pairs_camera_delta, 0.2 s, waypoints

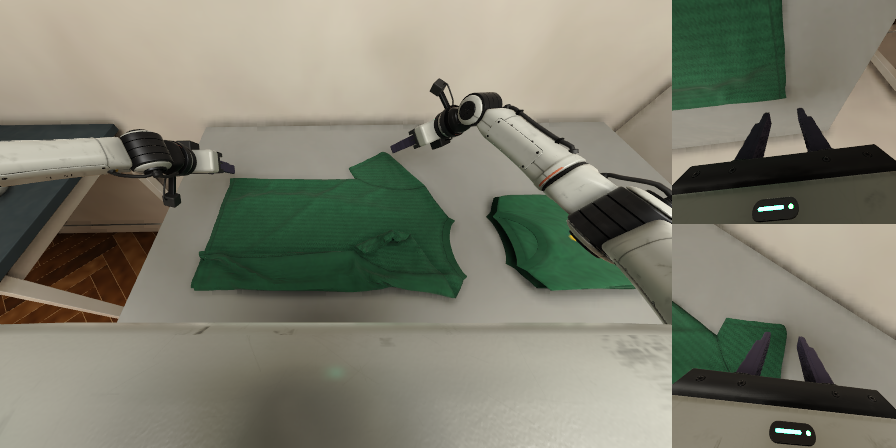R 209 -248 704, -33 -5 94, 85 -44 28, 50. L -334 -157 648, -1 -13 99, -100 3 -1, 50. Base. Head 0 58. Camera 1350, 0 -53 -85

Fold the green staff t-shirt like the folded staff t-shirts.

R: position x=+1 y=-1 z=+0 rotation rx=+0.7 ry=+0.1 rz=+0.5 | L: position x=+0 y=-1 z=+1 rotation rx=+0.4 ry=+0.0 rz=+0.2
